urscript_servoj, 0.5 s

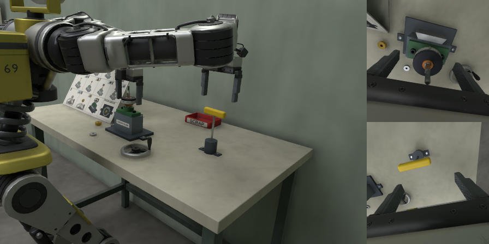R joints 105 66 -93 98 -82 100 -148, 435 -350 214, 0 0 -100, 1 -100 0, 104. L joints 103 18 -101 108 99 -79 89, 361 10 140, 0 0 -100, 0 -100 0, 110. Torso joints 364. Base. Camera -297 -838 388, 72 62 -30, 66 -74 6
servoj([1.8257, 1.1475, -1.6180, 1.7080, -1.4398, 1.7446, -2.5779]) # right
rq_move(13) # right
servoj([1.7981, 0.3056, -1.7684, 1.8866, 1.7366, -1.3838, 1.5468]) # left
rq_move(0) # left
set_torso([0.364])
set_base([0.000, 0.000, 0.0000])

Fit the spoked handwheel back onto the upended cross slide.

servoj([1.8257, 1.1483, -1.6178, 1.7082, -1.4397, 1.7446, -2.5784]) # right
servoj([1.8356, 0.3010, -1.7267, 1.9224, 1.7812, -1.4148, 1.5925]) # left
